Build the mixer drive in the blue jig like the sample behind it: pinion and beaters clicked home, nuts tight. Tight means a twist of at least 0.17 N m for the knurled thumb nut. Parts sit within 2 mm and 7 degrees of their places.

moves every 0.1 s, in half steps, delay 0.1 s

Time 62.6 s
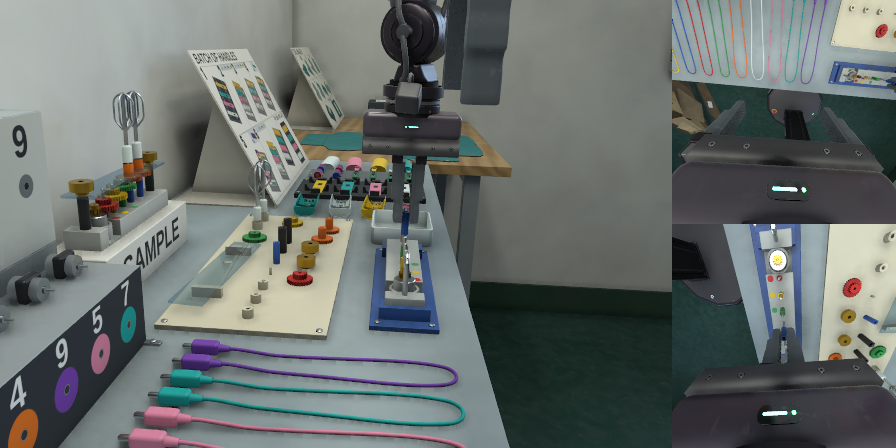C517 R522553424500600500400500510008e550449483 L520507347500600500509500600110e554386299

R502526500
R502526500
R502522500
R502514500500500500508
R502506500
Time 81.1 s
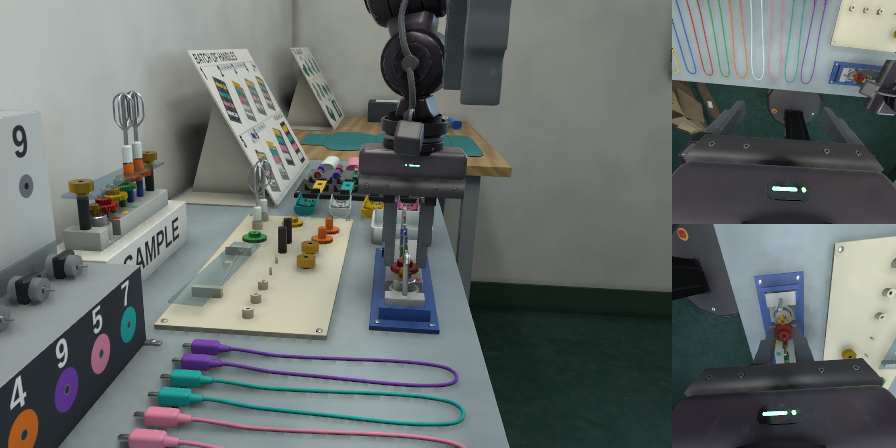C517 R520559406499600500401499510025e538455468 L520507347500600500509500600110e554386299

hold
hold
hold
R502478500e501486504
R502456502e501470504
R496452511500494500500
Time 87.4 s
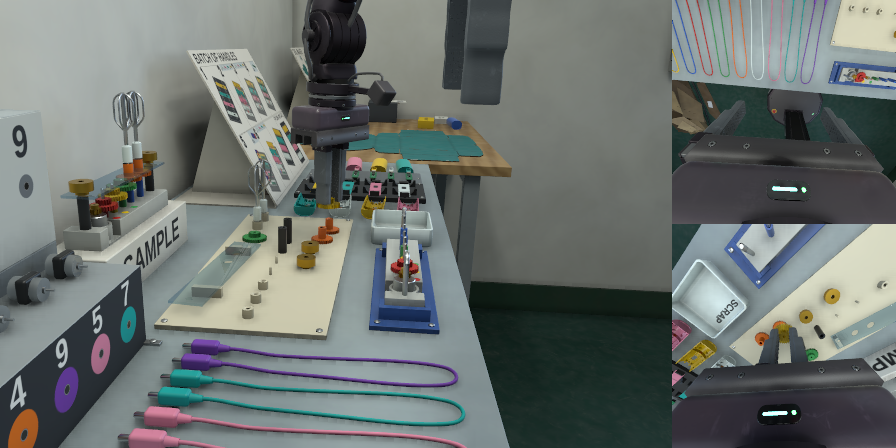C517 R501551445499600500427500431014e554451487 L520507347500600500509500600110e554386299

R549464419500558500500
R549464417500558500500e477492481
R547466417500560498500e469478474
R545468420498558498500e466468467 Le495500503
R543476429500552500500e468472466
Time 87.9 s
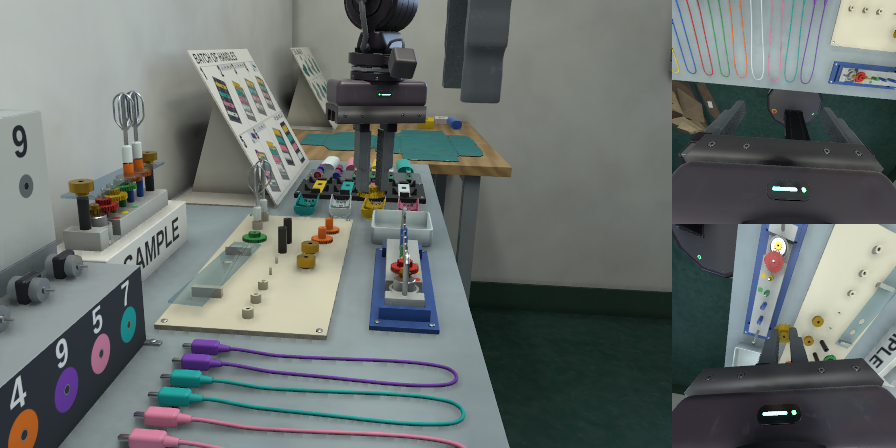C517 R514541423499600500402500480014e548446481 L520507347500600500509500600110e553386299

R536484442500542500500e472476467
R526498461500528498500e477488472
R515508478500516500500e487504487
R508508490498508500500e494506493
hold
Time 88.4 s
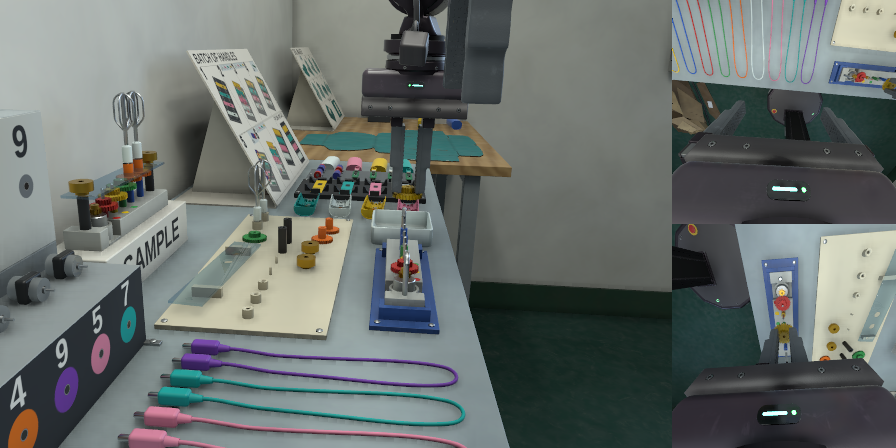C517 R521540411499600500400499509014e544444476 L520507347500600500509500600110e554386299

hold
hold
hold
hold
hold
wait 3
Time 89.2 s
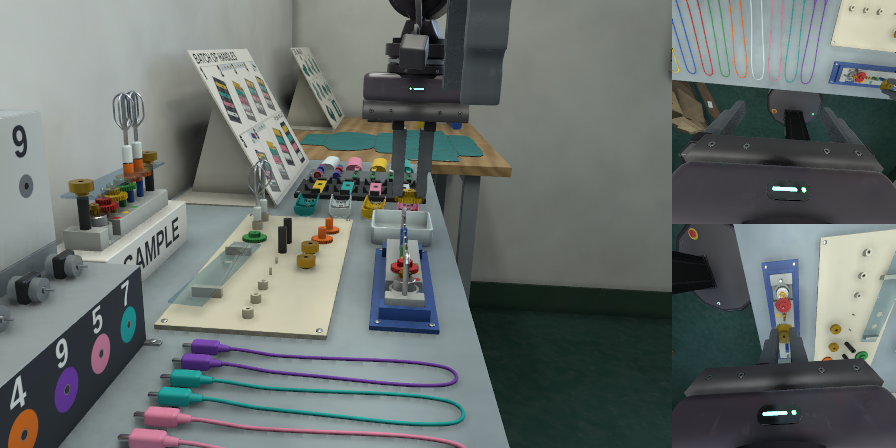C517 R521540411500600500400500510014e544444476 L520507347500600500509500600110e554386299

hold
R500500500
hold
R502500502
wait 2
R502516498
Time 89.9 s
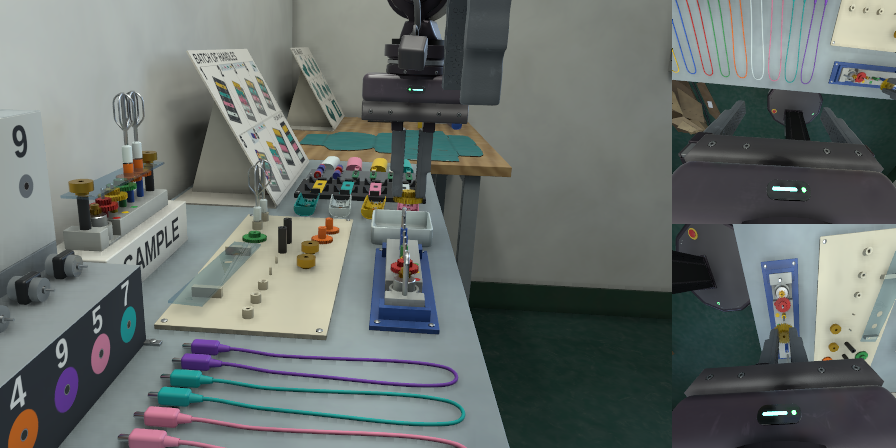C517 R521541412500600499400500510014e544444476 L520507347500600500509500600110e554386299

R502532498
R502542500
R502544500
R502536500
R502526500
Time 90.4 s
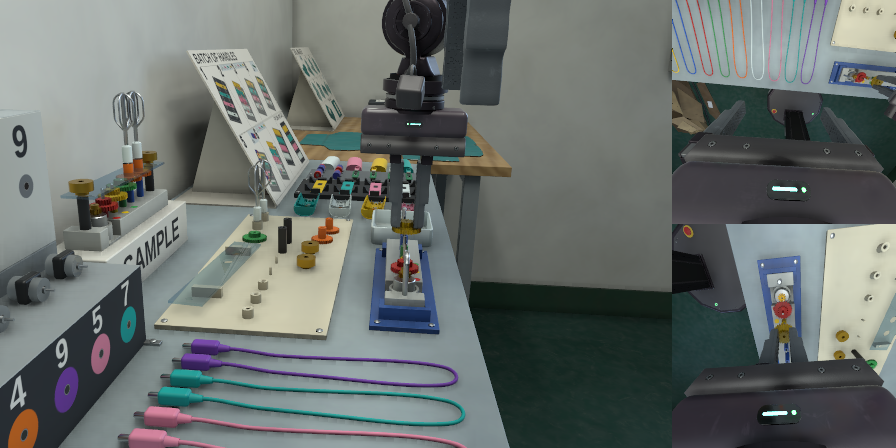C517 R521551412500600500400500510014e542450474 L520507347500600500509500600110e554386299

R502516500
R502510500
hold
hold
hold
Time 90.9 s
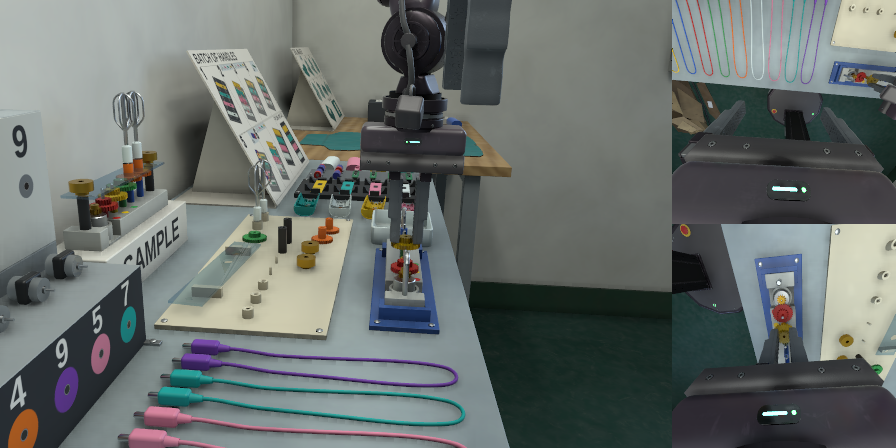C517 R521554412500600499400500510014e542451474 L520507347500600500509500600110e554386299

R502508500
R502518500
R502516500
R502512500502500500510
R502506500502500500508
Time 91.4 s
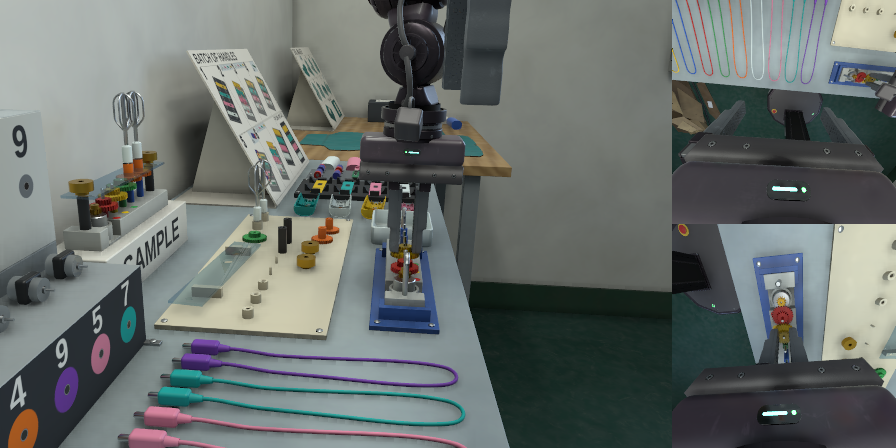C517 R520558412500600500400500510014e542453473 L520507347500600500509500600110e554386299

hold
hold
hold
hold
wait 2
R502480500
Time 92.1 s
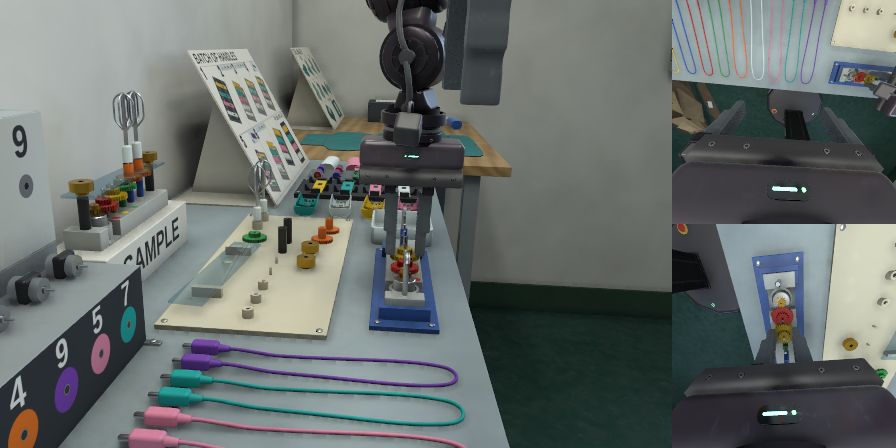C517 R520558412500600500400500510022e541453473 L520507347500600500509500600110e554386299

R500460500e501474504
R492458510500502500500
R478468521500504500504
R456482539500504500500
R437494556500506500500
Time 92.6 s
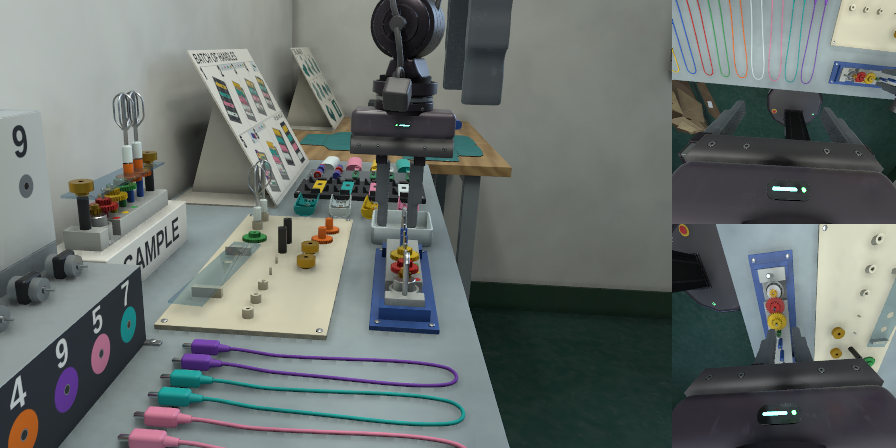C517 R515549416500600500401500512022e544448476 L520507347500600500509500600110e554386299

R427498566500506500500
R425498568500506500500
R425498568500508502500e500492500
R425498566500508502500e491494490
R424496564500506500500e486502485
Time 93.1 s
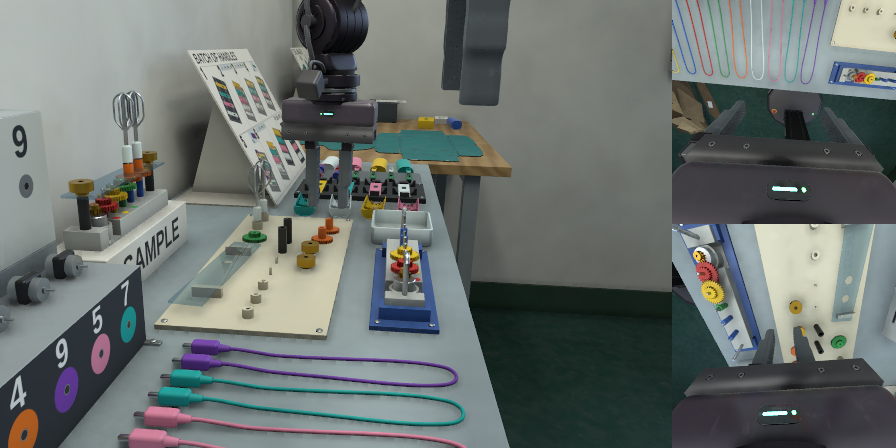C517 R494549435500600500402500519026e545447477 L520507347500600500509500600110e554386299

R426498564500506500500e481502478
R433500558500506502500
R444502550500506502500
R456514541502506502500
R464522533502504502500
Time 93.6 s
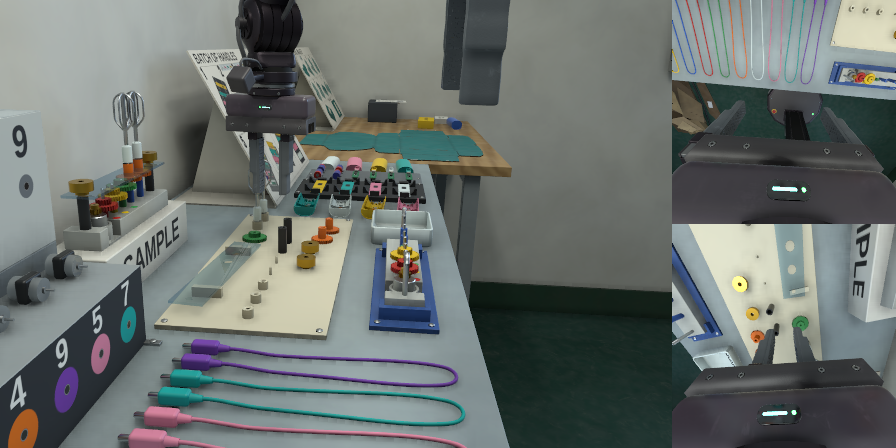C517 R476551451500600500403500524026e540448471 L520507347500600500509500600110e554386299

R474536522500504500500
R483544514500504500500
R494540508
R498528502500502502500
R502514500
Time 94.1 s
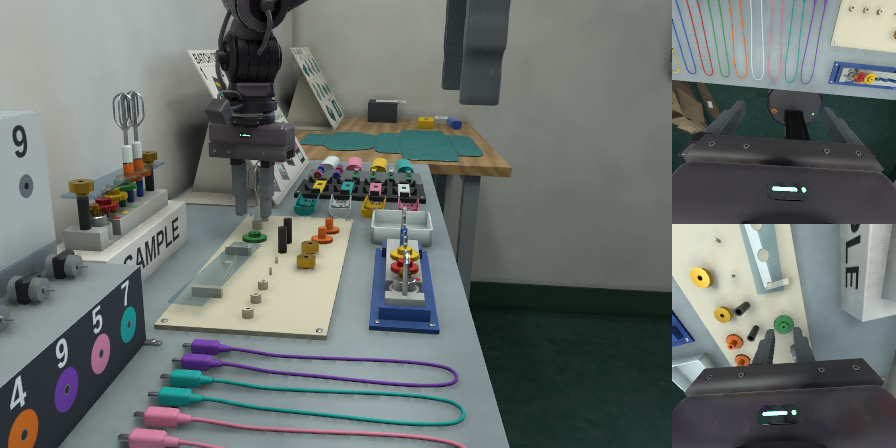C517 R471561455500600500404500527026e537456465 L520507347500600500509500600110e554386299

hold
hold
hold
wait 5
R504496499
hold
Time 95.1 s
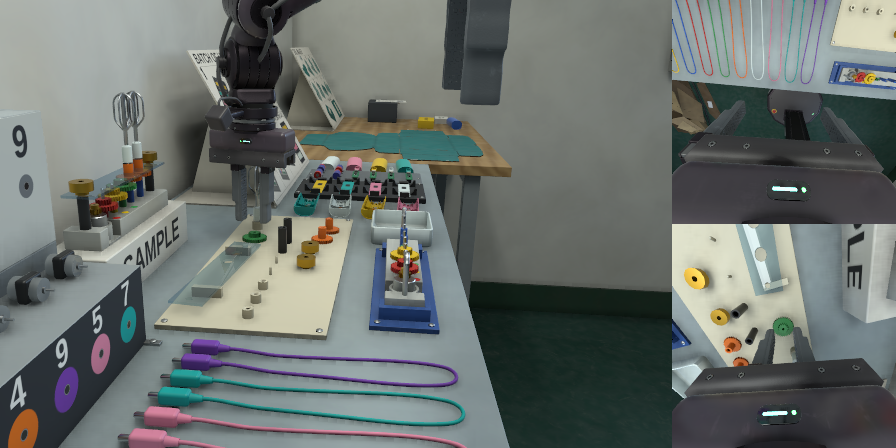C517 R471562455500600500404500527026e537456465 L520507347500600500509500600110e554386299

hold
hold
R503512497
R503526497
R503526497
R504518499
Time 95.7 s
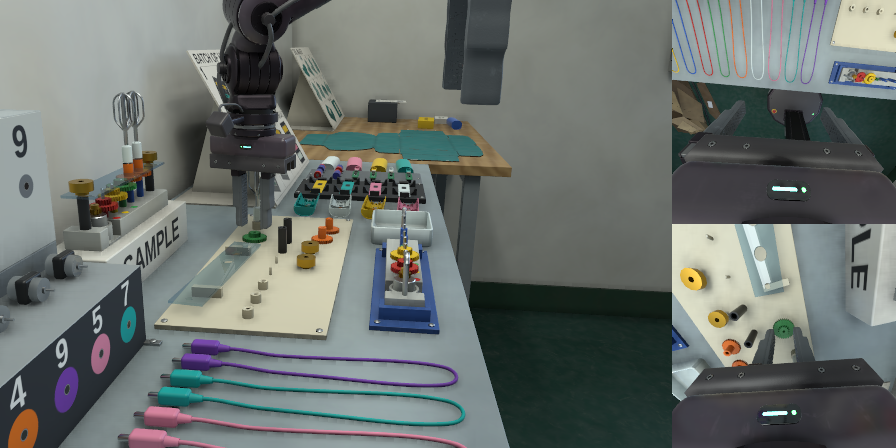C517 R471565454500600500404500527026e536459464 L520507347500600500509500600110e554386299

R504508499
hold
hold
R502498500500500500485
R502498500
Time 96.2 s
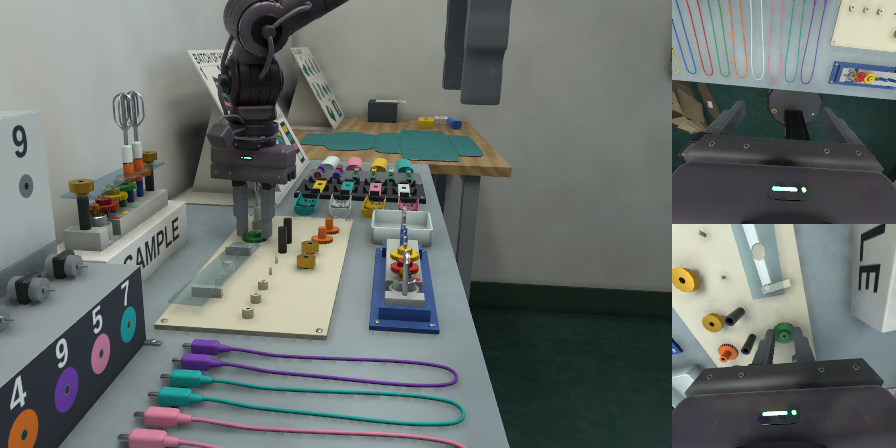C517 R471567454500600500404500527026e536460463 L520507347500600500509500600110e554386299

hold
hold
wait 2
R504496499500500500496
hold
hold
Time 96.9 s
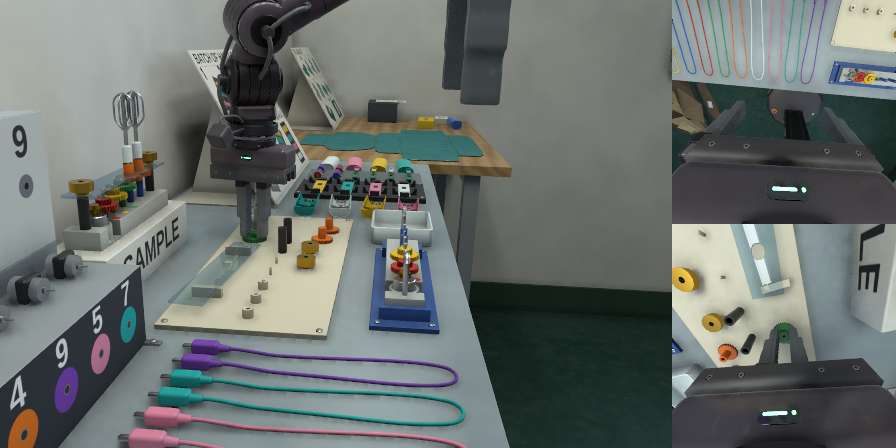C517 R471567454500600500404500527015e536460463 L520507347500600500509500600110e554386299

hold
R505480497
R507460494
R516450490500498500500
R529450481500496500500e510464524
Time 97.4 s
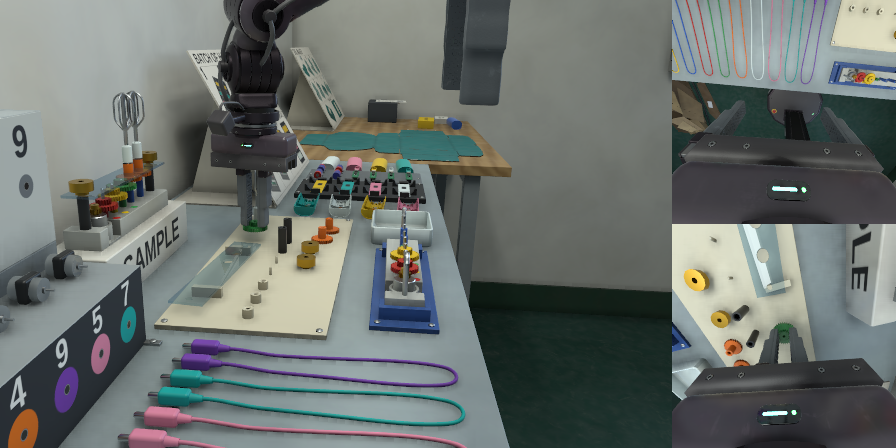C517 R473560453500600500403500526015e538455467 L520507347500600500509500600110e554386299

R539454473500496500500
R550460466500496500500
R560466458500494500500
R568466449500492500500
R576468446500492498500
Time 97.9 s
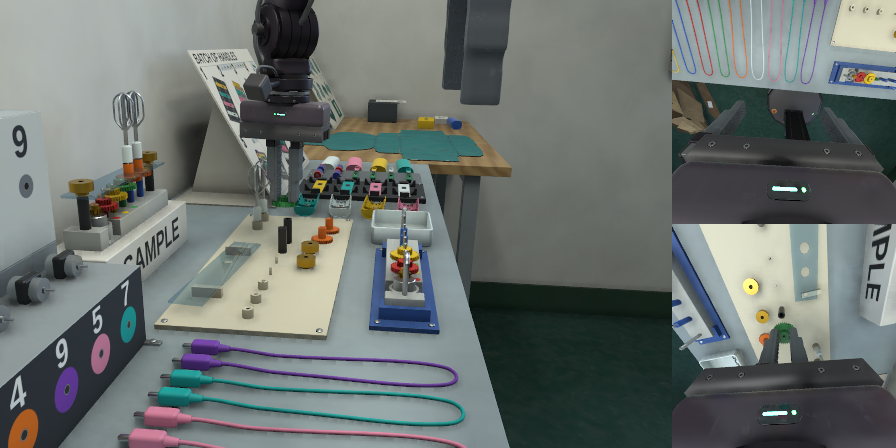C517 R487550443499600500402499521015e545447477 L520507347500600500509500600110e554386299

R577466443500494498500e516482517
R579468441500494498500e513482513
R577468443500492500500e510486510
R577468443500492500500
R575470444500492498500
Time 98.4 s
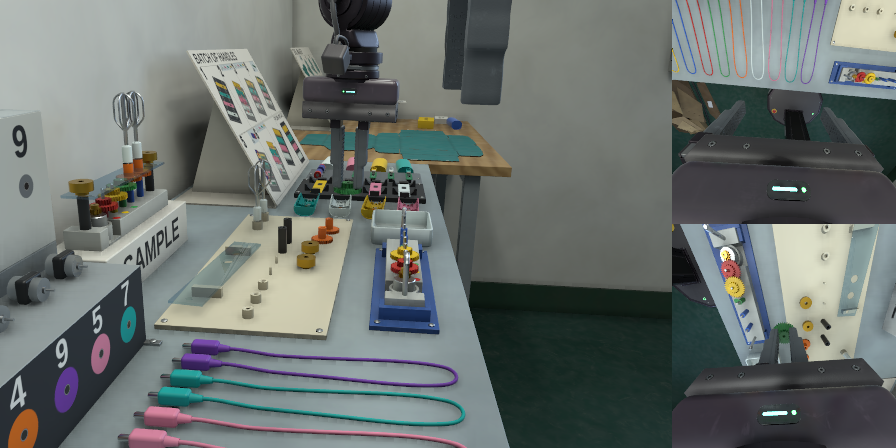C517 R508541428499600500401499514015e550443482 L520507347500600500509500600110e553386299

R568480449500494498500
R556488458500496500500
R539500473500496500500
R523508484
R510508491
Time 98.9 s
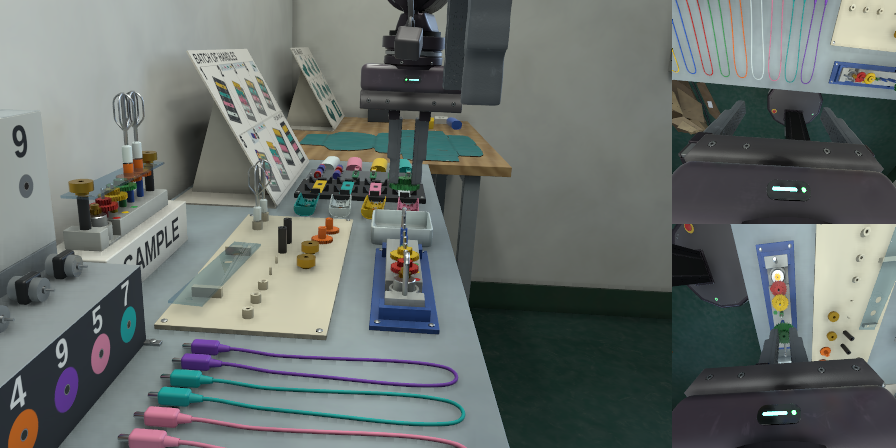C517 R521539418499600500401499510015e549443481 L520507347500600500509500600110e553386299

R503502497
hold
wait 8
R502500500
hold
hold
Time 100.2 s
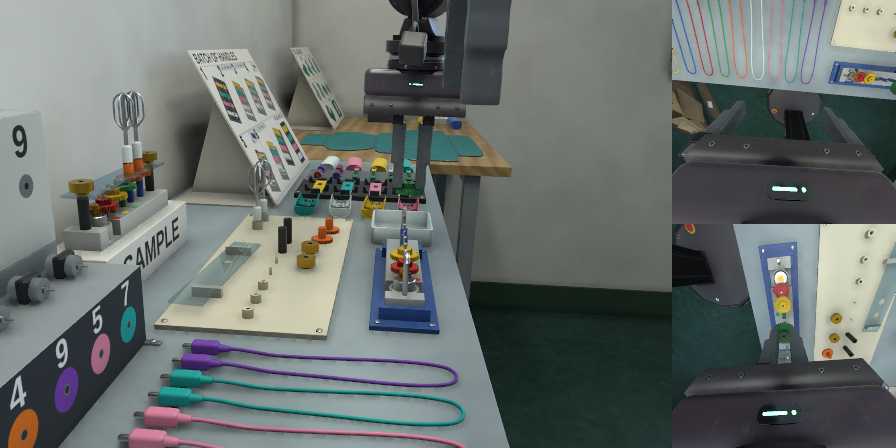C517 R521540418499600500401499510015e548444481 L520507347500600500509500600110e553386299

hold
R502516500
R502534500e492512492
R502544500e489518488
R500544498e490522490
R502538498
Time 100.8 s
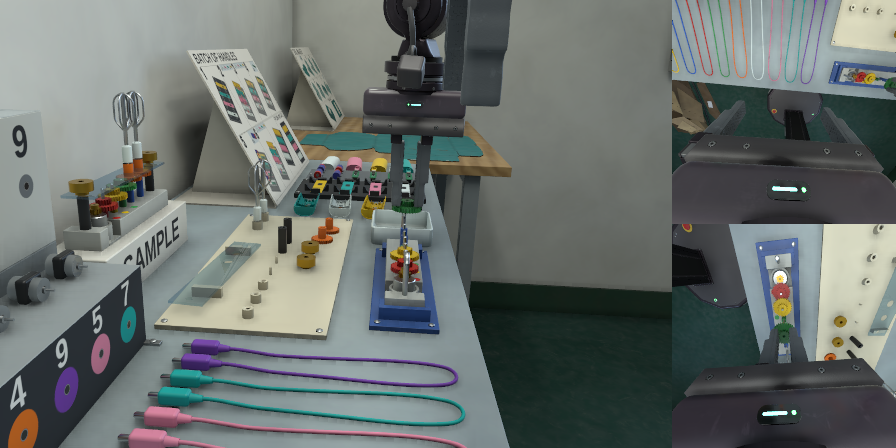C517 R521547418500600500401500510015e547447479 L520507347500600500509500600110e554386299

R502530500500500500500
R502520500
R504510499
R502502500
R502500500
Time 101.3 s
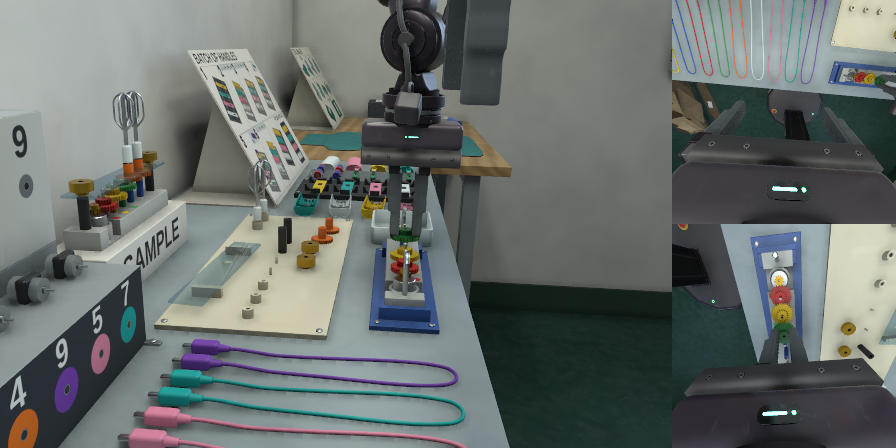C517 R521554418500600500401500510015e546450479 L520507347500600500509500600110e554386299

hold
hold
R502508500
R502514500500500500510
R502510500500500500508
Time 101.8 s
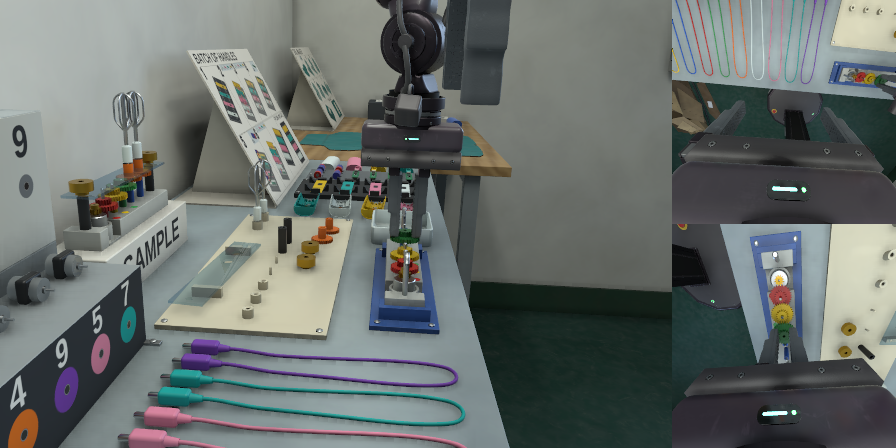C517 R521555418500600500401500510015e546451478 L520507347500600500509500600110e554386299

hold
hold
hold
hold
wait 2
R502484500
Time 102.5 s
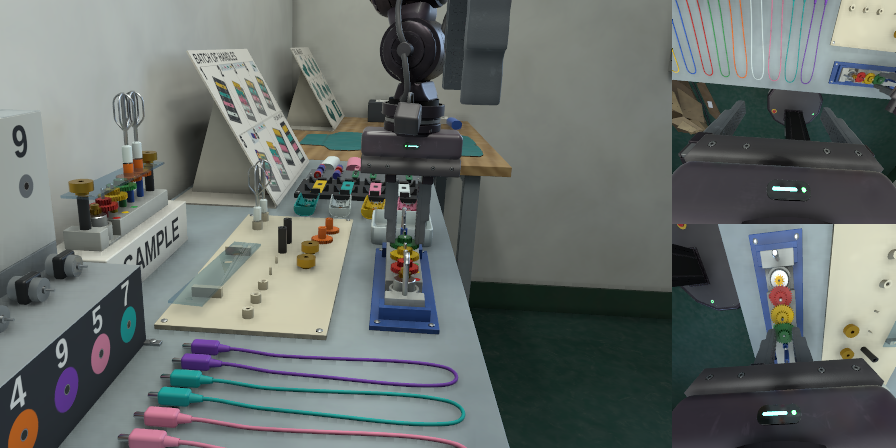C517 R521556418500600500401500510023e546452478 L520507347500600500509500600110e554386299

R500472502
R489476515
R479486534
R465492555
R453498570e518490516
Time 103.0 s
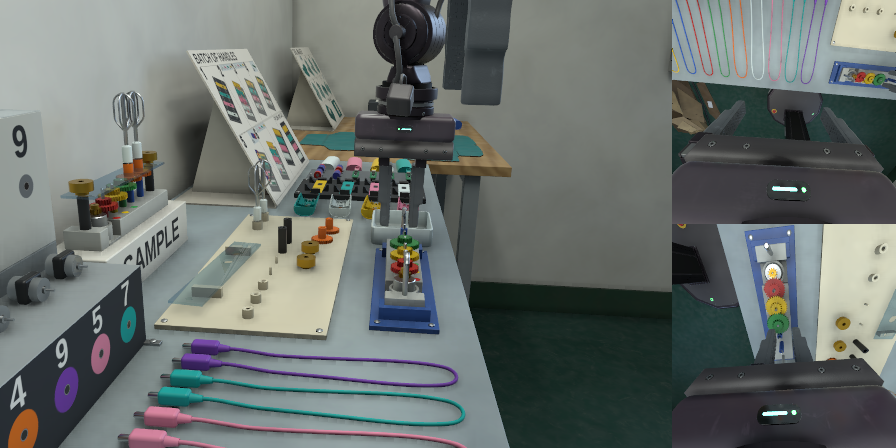C517 R517551423500600500400500510023e549449482 L520507347500600500509500600110e554386299

R448498578e515488513
R447498580
R448498578
R449498573
R457498563
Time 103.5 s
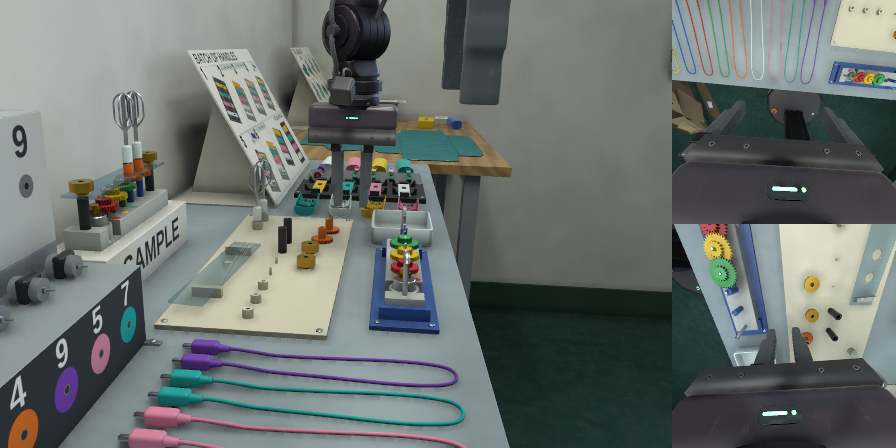C517 R502551445500600500400500510023e554447486 L520507347500600500509500600110e554386299

R468504550
R480520529
R492534512
R500534502
R502524500
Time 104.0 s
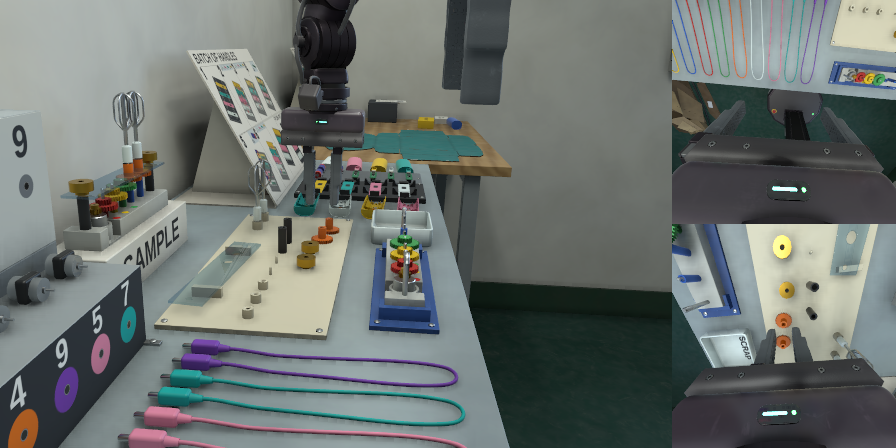C517 R496557455500600500400500510023e552450485 L520507347500600500509500600110e554386299

R502512498
hold
hold
hold
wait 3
R503516497
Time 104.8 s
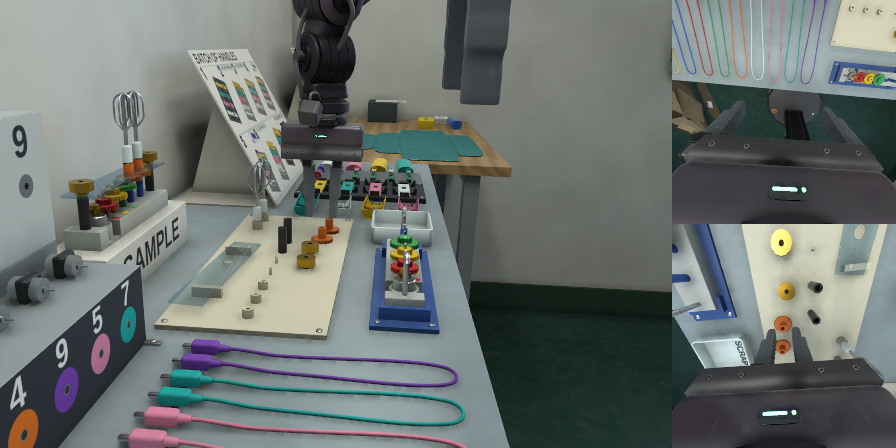C517 R496559455500600500401500510023e552451485 L520507347500600500509500600110e554386299

R503534497e484510485
R503534497e484512485
R501522496
R502512498
R502502500
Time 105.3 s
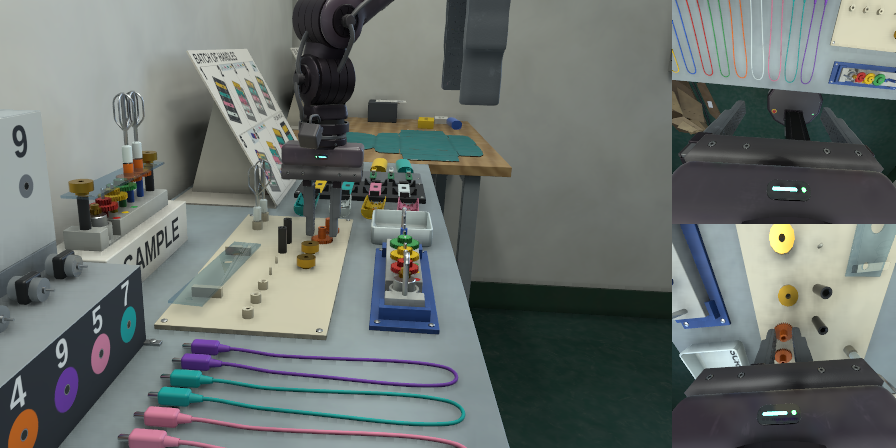C517 R496567454500600500401500510023e550453482 L520507347500600500509500600110e554386299

hold
R504498499500500500486
hold
R502498498
hold
hold
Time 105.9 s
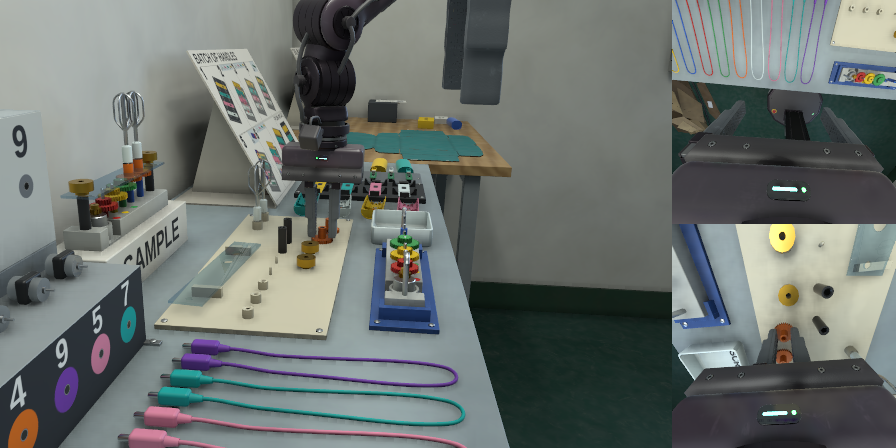C517 R496567454500600500401500510012e550454482 L520507347500600500509500600110e554386299

hold
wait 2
R508482492
R516464482
R531450464
R547442444
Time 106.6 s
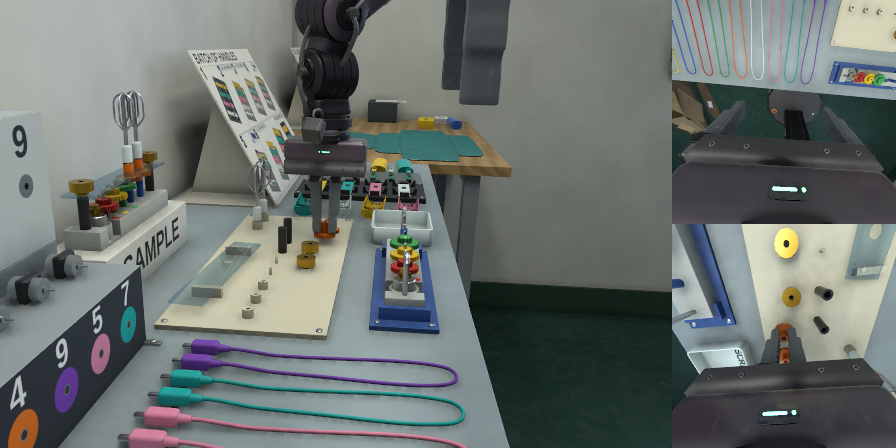C517 R498562452500600500401500510011e552451485 L520507347500600500509500600110e554386299

R555440436
R556440432
R556442432
R557446434e491480490
R552456439e487478487
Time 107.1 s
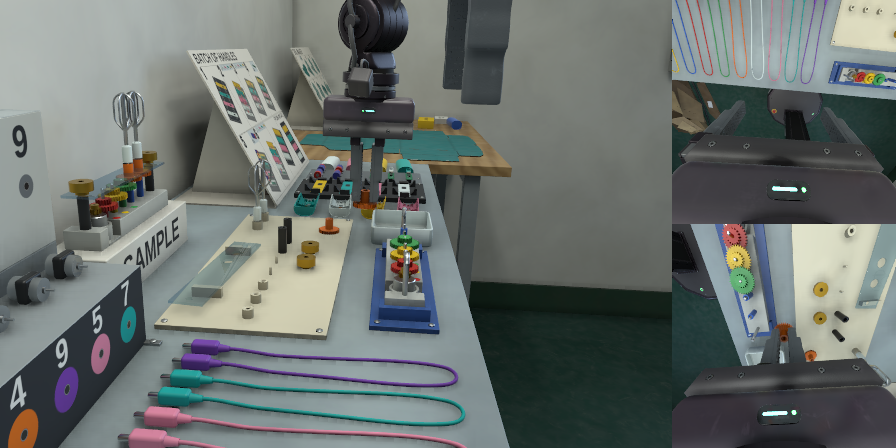C517 R513546434499600500401499510011e554445486 L520507347500600500509500600110e554386299

R543468447
R531486464
R520502479
R510504490
hold
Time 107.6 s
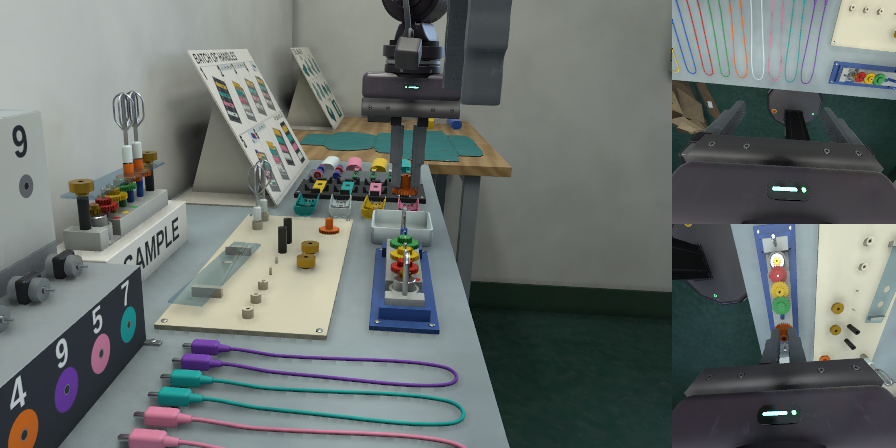C517 R522541424500600500401500510011e552443484 L520507347500600500509500600110e554386299

hold
hold
hold
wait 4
R502514500
R502530500
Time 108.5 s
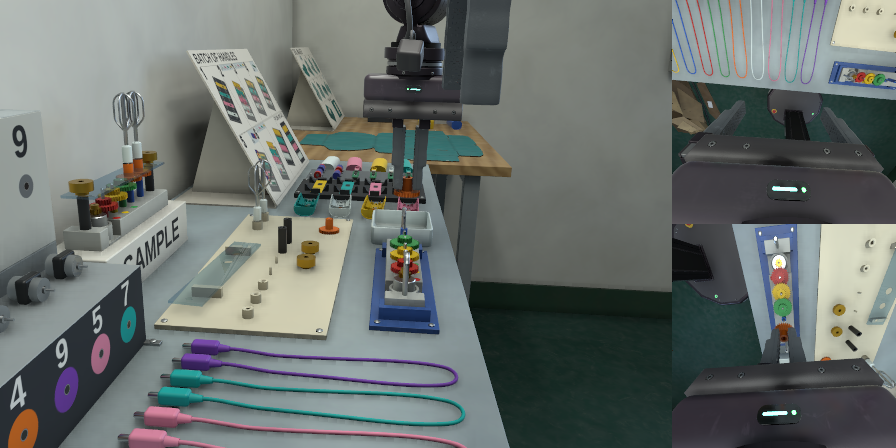C517 R522542424500600500401500510011e552444484 L520507347500600500509500600110e554386299

R502540498
R502540500
R502534500
R502524500
R502514498
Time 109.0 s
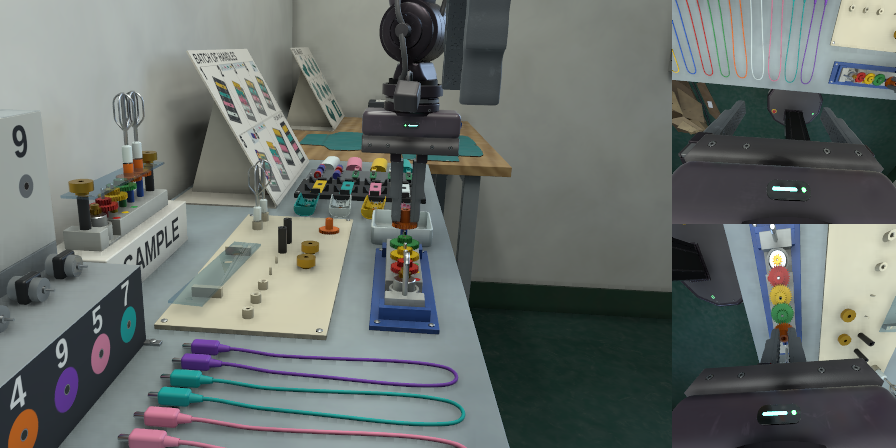C517 R521552424500600500401500510011e550449483 L520507347500600500509500600110e554386299

R504508499
R502504500
hold
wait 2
R502500500
R502502500500500500508
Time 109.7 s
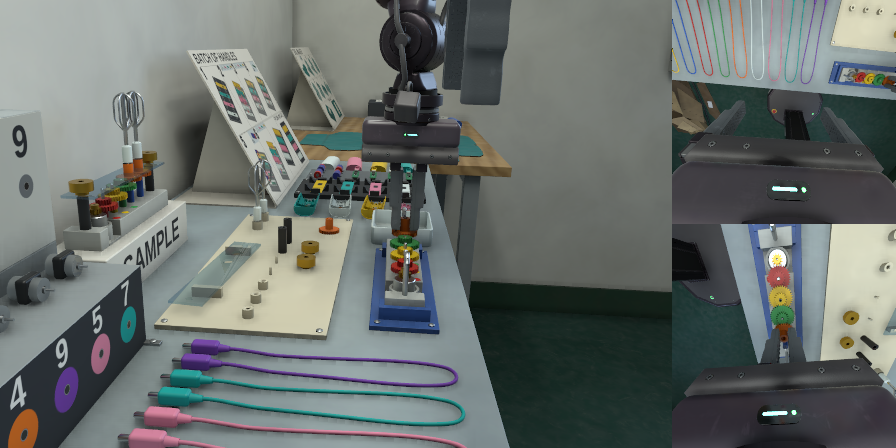C517 R522554424500600500400500510011e550450483 L520507347500600500509500600110e554386299

R502502500
hold
hold
hold
hold
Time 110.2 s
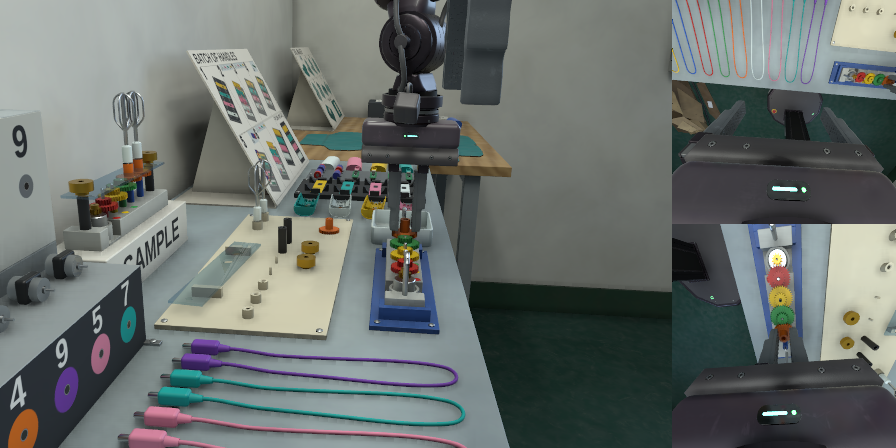C517 R522554424500600500401500510019e550450483 L520507347500600500509500600110e554386299

hold
hold
R502480498
R500464502
R492466518
R481478535500500500503
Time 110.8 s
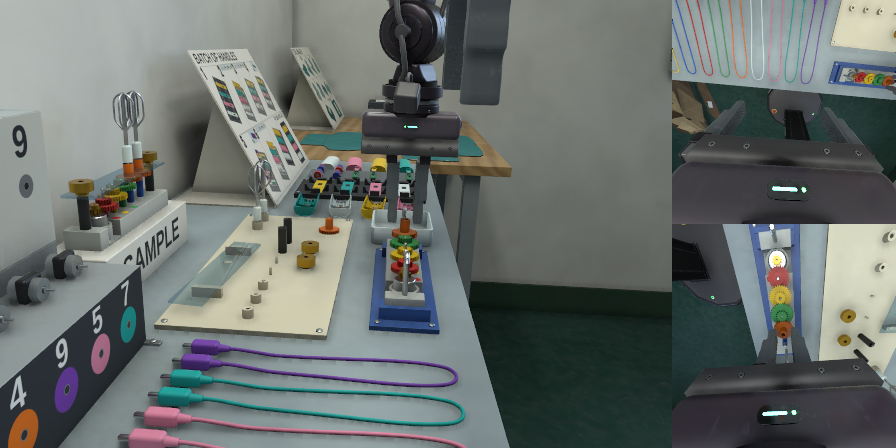C517 R521550424500600500401500510019e552448484 L520507347500600500509500600110e554386299

R465490561e523486519
R455498582e525490519
R449498592e525492519
R450498594
R449496592
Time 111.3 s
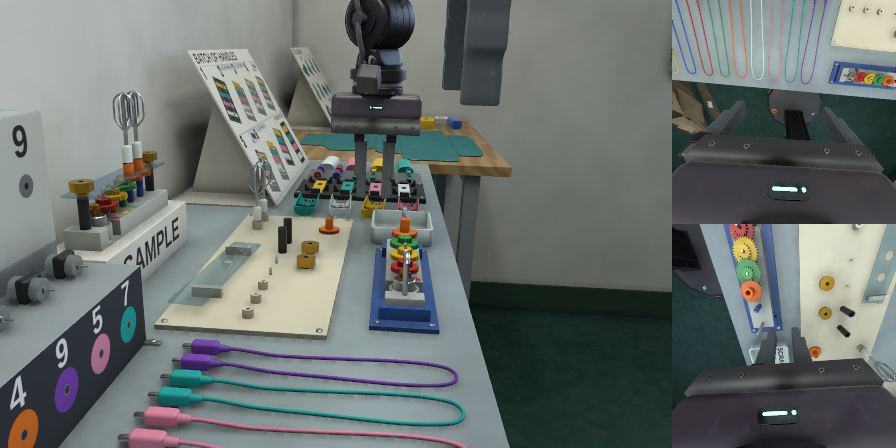C517 R509548445500600499401500510022e559445490 L520507347500600500509500600110e554386299

R452500587502500502500
R461502571
R473510551
R484530528
R494548510
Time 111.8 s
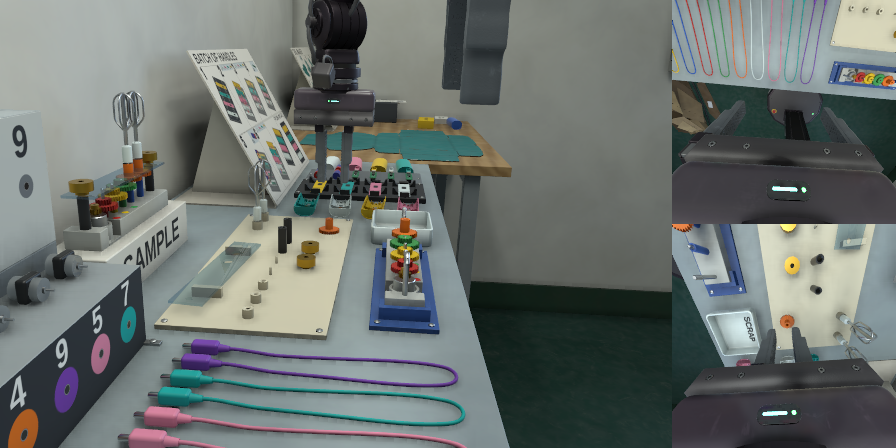C517 R498550465500600500401500510022e559447490 L520507347500600500509500600110e554386299

R500546502e481514488
R502532498e483510489
R502514498
R502504500
hold
